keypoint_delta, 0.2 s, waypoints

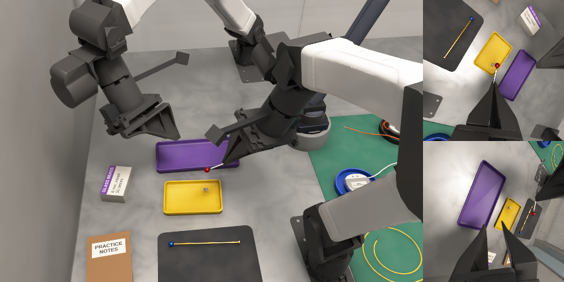R -77 550 545, 40 86 -30, 61 -50 -62, 32. L 30 539 469, -35 93 7, -43 -23 87, 2. Camera 635, 0 72 69, 100 0 0

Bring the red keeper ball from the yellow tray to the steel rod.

R504496500504498496506496499 L512503499495500484488495490
